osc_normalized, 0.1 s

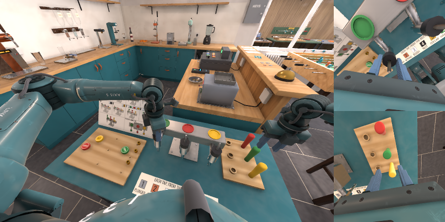R 441 -340 186, 0 0 -100, -10 -100 0, 46. L 395 115 213, 0 0 -100, -87 -50 0, 38. Base. Head 11 40. Camera 113 16 591, 75 15 -64, 19 -98 0

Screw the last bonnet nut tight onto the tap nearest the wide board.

[0.000, 0.000, 0.000, 0.000, 0.000, 0.000, 0.17, 0.000, 0.000, 0.000, 0.000, 0.000, 0.000, 0.15, 0.000, 0.000, 0.000, 0.000, 0.000]
